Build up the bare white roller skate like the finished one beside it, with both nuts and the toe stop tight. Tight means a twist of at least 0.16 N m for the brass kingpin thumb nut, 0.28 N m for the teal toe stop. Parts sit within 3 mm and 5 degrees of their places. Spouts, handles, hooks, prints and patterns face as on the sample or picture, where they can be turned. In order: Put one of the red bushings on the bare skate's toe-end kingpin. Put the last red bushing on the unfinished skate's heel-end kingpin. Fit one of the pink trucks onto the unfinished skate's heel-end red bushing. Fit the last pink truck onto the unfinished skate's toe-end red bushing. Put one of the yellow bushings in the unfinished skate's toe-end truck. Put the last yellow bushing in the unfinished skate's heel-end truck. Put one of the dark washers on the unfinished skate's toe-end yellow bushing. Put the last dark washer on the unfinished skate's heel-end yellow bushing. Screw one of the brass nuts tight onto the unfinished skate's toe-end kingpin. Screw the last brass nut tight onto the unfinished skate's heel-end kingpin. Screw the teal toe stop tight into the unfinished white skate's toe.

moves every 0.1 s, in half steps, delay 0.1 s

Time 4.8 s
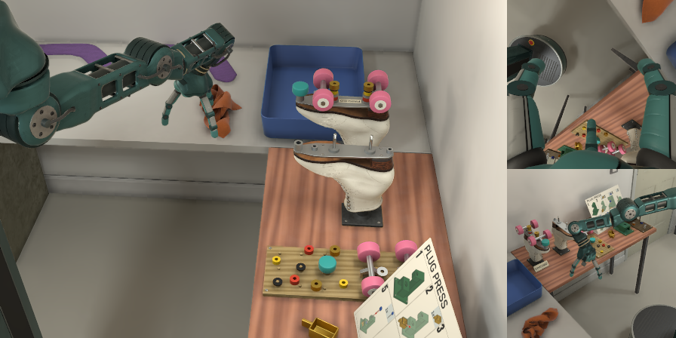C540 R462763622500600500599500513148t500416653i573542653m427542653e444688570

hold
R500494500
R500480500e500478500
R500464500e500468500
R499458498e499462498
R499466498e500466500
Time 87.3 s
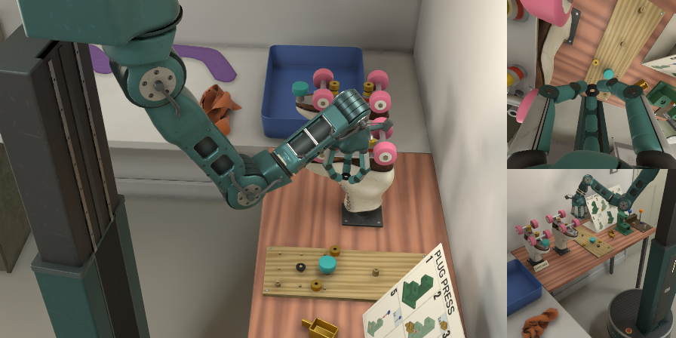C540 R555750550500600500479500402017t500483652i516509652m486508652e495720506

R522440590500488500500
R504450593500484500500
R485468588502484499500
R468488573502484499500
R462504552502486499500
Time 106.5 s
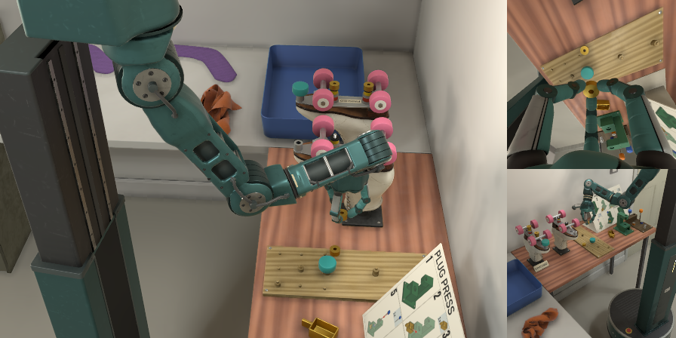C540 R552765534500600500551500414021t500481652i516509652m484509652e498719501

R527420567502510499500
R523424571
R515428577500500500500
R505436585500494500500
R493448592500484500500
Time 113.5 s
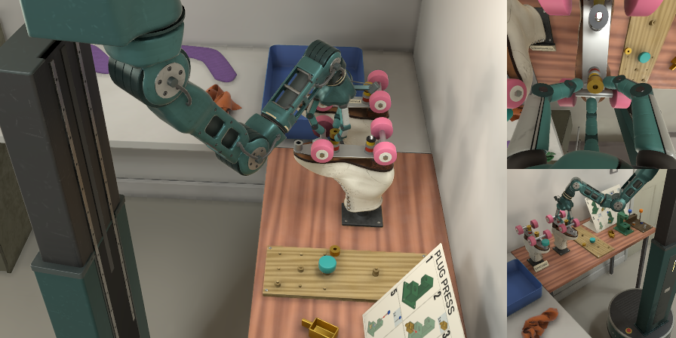C540 R547743580500600500446500416034t500476652i524514653m479512652e495714525

R522502473i498499500
R541504478
R544504488t500506499i501501500
R531502507t500507499
R515498532t500502500
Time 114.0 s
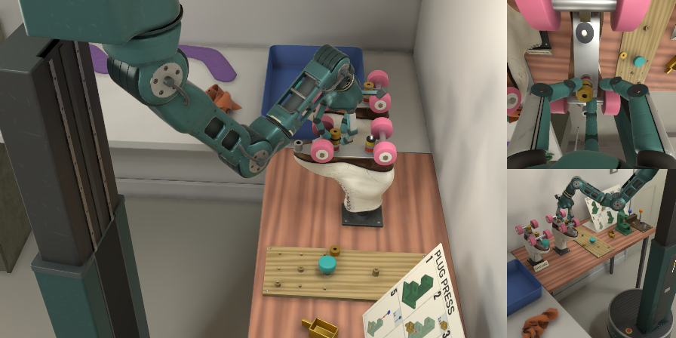C540 R553744577499600500446499416035t500476652i521512652m475514653e498713523

R499498544t500499500
R486500541m507496498
R475502520m507496498
R463500496m502499499
R460500475
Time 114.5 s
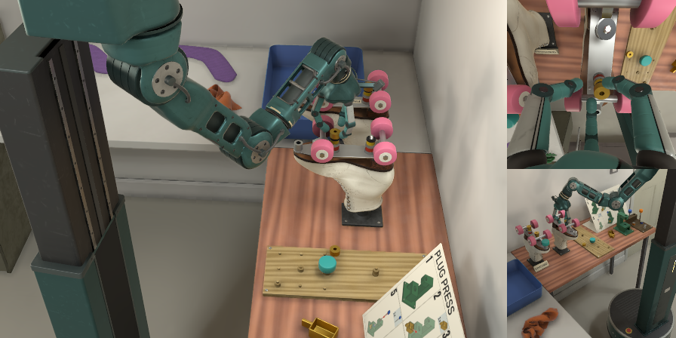C540 R550744583501600500445500416036t500475652i527515653m479512652e496712526

R470500468i494496499
R494500469i494496499
R522502473i498499500
R541504478
R544504488t500506498
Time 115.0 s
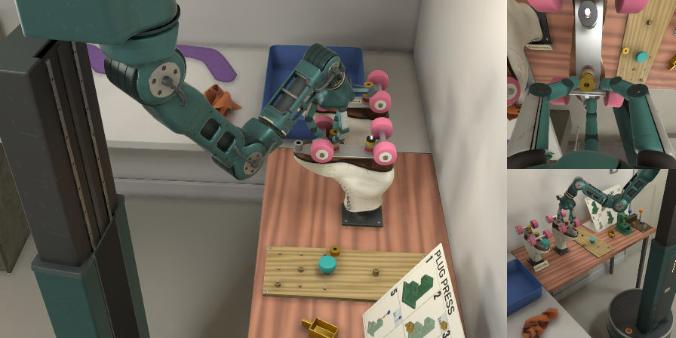C540 R548743577501600500446501416036t500470654i521512652m479512652e494715522

R532502508t500506498
R515496532t500502499
R499496544
R486500541t500499501m507496499
R474502523m507496498
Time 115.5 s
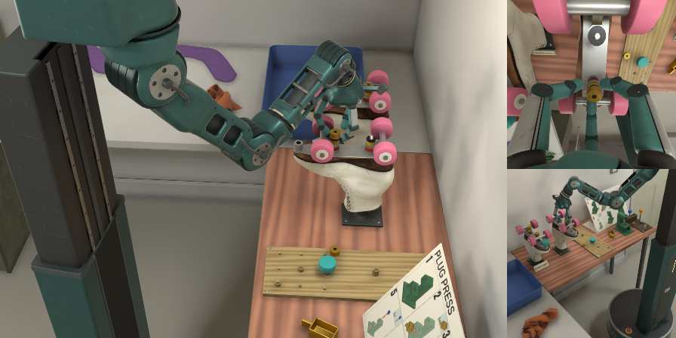C540 R552744583500600500445500416033t500476652i521512653m477513653e498711526

R463502496i501500500m502499500
R460502475
R468500466i494497498m499501500
R483500475i494497498
R497502490i498499499
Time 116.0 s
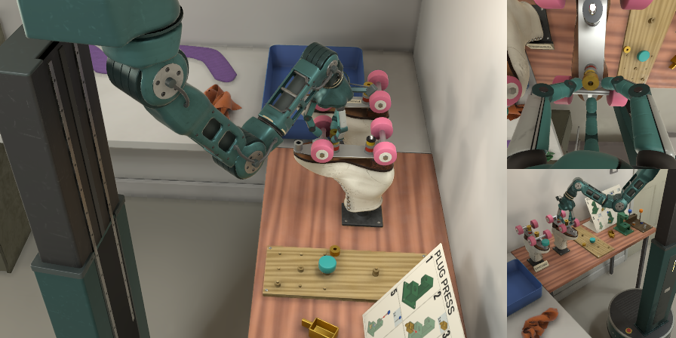C540 R546743579501600501446501416035t500473653i522513653m479512652e494715523

R505502496t500503499
hold
R502500493t500503498
R509500488
R526502477
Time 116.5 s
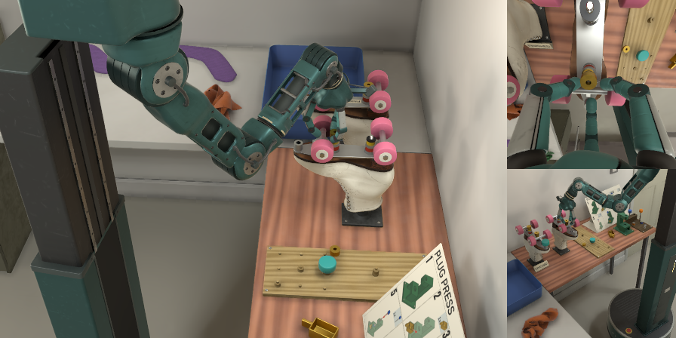C540 R546744578500600500446500416035t500472653i521512652m478512652e493715522

R540502479t500506498
R540502489t500509498
R529500511t500509498
R514498534t500502500
R499498544t500498501i501500501
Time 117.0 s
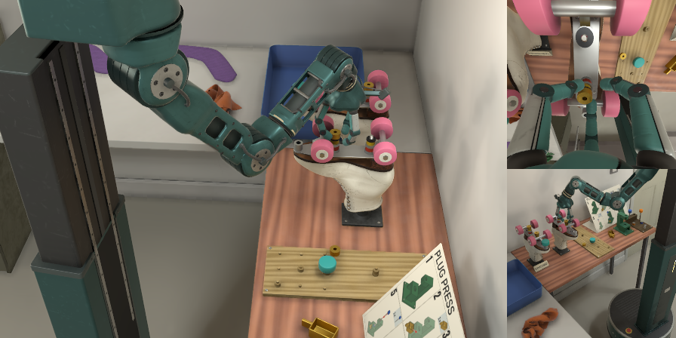C540 R553744578499600500446499416035t500479651i521512652m473516654e498712524

R488500540t500497501m507496498
R475502520t500497501m507496498
R463500496m502499500
R461500477
R470500468i494497498
